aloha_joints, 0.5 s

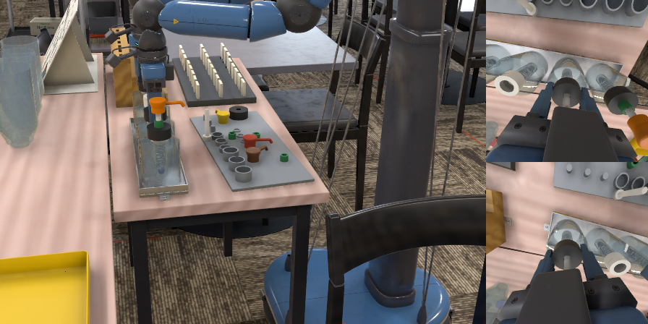R joints -13 23 71 0 -94 168, 563 -105 134, 0 0 -100, -42 91 0, 52. L joints -13 23 71 0 -94 -168, 564 103 135, 0 0 -100, 2 100 0, 52. Torso joints 828. Base. Camera 663 1560 697, -19 -88 -43, -98 20 1
[-0.229, 0.405, 1.235, 0.001, -1.640, -2.934, 0.55, -0.225, 0.402, 1.238, 0.001, -1.641, 2.932, 0.55, 0.828, 0.000, 0.000, 0.000]

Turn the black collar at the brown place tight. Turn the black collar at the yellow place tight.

[-0.229, 0.405, 1.236, 0.001, -1.642, -2.927, 0.66, -0.224, 0.405, 1.235, 0.002, -1.641, 2.932, 0.71, 0.828, 0.000, 0.000, 0.000]
